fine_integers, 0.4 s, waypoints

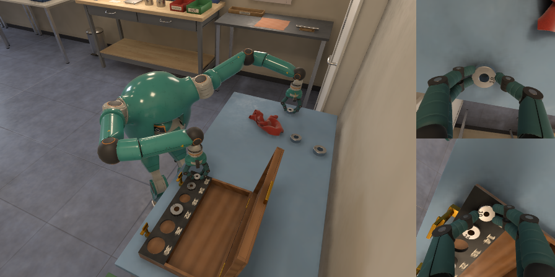R 488 -32 56, -1 1 -100, 31 95 1, 22, tips 0 -20 145, 12 20 146, -12 19 146. L 311 717 21, 1 0 -100, -71 -70 -1, 34, tips 0 24 144, 12 -25 146, -12 -28 146. Base. Camera 1128 -369 931, -63 39 -67, 53 85 0
48772,-3208,5646,-4904,-30952,-172,2212,0,-1989,14492,1152,2005,14637,-1152,1860,14588,31144,71722,2143,-28918,12167,-75,3376,0,2427,14419,1152,-2521,14578,-1151,-2797,14622,0,0,0

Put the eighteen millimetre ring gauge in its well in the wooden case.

48776,-3210,5630,-4974,-30936,-186,715,0,-588,13990,1152,804,14238,-1151,810,14237,31149,71679,2425,-28920,12164,-76,1885,0,287,13623,1151,-768,14076,-1152,-643,14024,-1,-3,1
